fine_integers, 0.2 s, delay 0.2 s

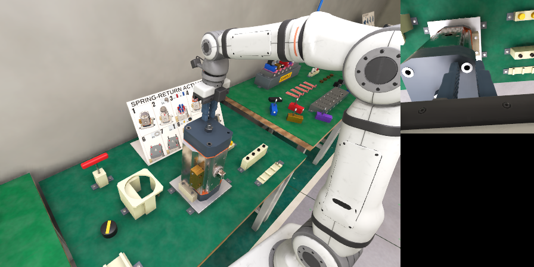R 512 27 1039, 0 0 -100, 18 -98 0, 22. Base. Camera 59 390 1451, 61 -46 -65, -54 -84 8
51209,2672,103940,-31289,-2804,15,2170,0,0,0

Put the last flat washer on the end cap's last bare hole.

50350,389,107224,-31286,-2804,5,2571,1,0,0
